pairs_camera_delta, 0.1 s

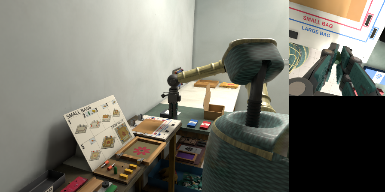R 199 121 1543, 1 97 24, 43 -22 87, 11. Camera 595, -1 -97 -25

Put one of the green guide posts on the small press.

position x=+18 y=+13 z=+36 rotation rx=+0.4 ry=+0.2 rz=-0.2 grip=-11
